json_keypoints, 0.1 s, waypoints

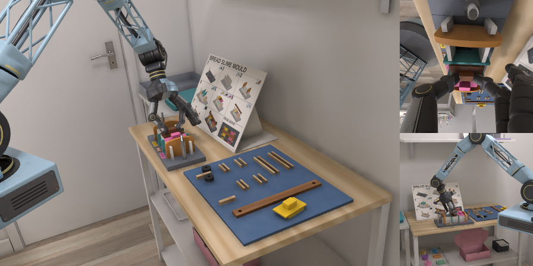R 703 3 97, -24 -38 -89, 84 -55 1, 27, tips 0 -26 175, 30 94 177, 0 24 177, -30 94 177. Camera -215 -858 633, 71 57 -42, 58 -81 -11
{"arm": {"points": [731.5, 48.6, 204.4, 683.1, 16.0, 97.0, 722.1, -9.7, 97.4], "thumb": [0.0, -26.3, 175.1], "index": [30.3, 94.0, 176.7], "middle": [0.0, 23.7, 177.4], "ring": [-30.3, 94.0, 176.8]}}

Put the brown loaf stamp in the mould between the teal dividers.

{"arm": {"points": [731.0, 49.4, 205.1, 682.3, 16.6, 97.6, 723.0, -10.1, 98.4], "thumb": [0.0, -27.2, 175.1], "index": [30.3, 94.1, 176.6], "middle": [0.0, 24.6, 177.4], "ring": [-30.3, 93.7, 176.7]}}
